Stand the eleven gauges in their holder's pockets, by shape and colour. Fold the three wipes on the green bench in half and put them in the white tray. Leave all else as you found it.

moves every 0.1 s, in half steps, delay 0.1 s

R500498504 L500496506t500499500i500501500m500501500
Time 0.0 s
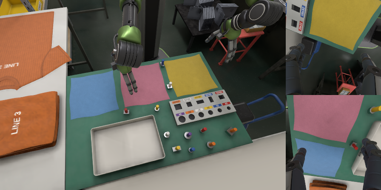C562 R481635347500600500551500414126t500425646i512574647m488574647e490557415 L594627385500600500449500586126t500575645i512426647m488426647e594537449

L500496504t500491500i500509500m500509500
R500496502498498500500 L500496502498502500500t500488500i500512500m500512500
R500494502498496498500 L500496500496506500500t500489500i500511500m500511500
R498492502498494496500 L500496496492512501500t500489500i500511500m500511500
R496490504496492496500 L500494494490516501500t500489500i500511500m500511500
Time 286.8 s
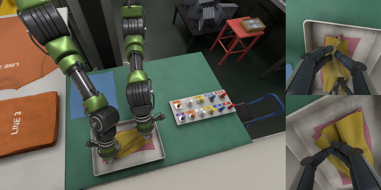C562 R468666270500600496505504600000t500493646i512504648m488503648e425570355 L501657291500600500525500403000t500509647i512491648m488493647e490606395

hold
hold
hold
hold
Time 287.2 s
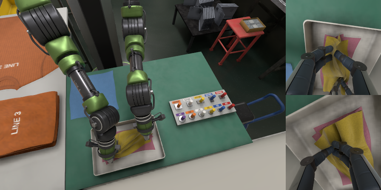C562 R468666271500600496505504600000t500493646i512504648m488503648e425570355 L501657291500600500525500403000t500509647i512491648m488493647e490606395

hold
hold
hold
hold
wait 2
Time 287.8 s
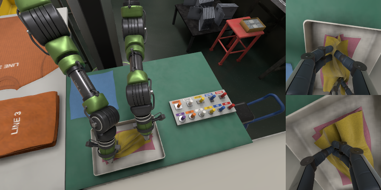C562 R468666271500600496505504600000t500493646i512504648m488503648e425570355 L501657291500600500525500403000t500509647i512491648m488493647e490606395

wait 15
R496492504e489532515
R495486508e480564528
R493480509
R493474513
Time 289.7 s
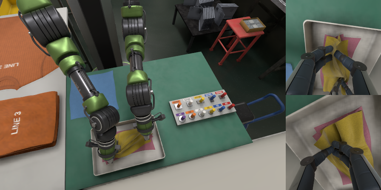C562 R468665270500600496505504600000t500493646i512505648m488503648e424574356 L501657291500600500525500403000t500509647i512491648m488493647e490606395

R493470515
R493470513
R495472512
R495478510
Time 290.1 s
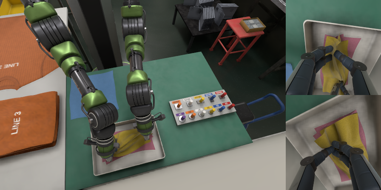C562 R467661272500600496505504600000t500493646i512505648m488503647e421585362 L501657291500600500525500403000t500509647i512491648m488493647e490606395

R497484508
R498490506
hold
hold
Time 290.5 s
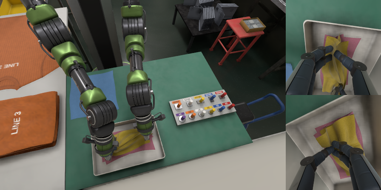C562 R467659273500600496505504600000t500493646i512505648m488503648e420588364 L501657291500600500525500403000t500509647i512491648m488493647e490606395

hold
hold
hold
hold
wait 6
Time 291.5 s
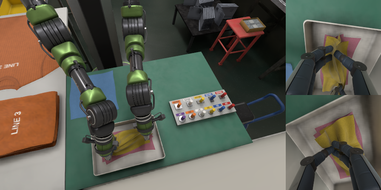C562 R467659273500600496505504600000t500493646i512505648m488503647e420588364 L501657291500600500525500403000t500509647i512491648m488493647e490606395

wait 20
L500496502t500480491i500516493m500513494
L500494504t500490494i500507495m500504496
L500490504t500507498i500493498m500490499
L502486504t500517499i500484499m500482500
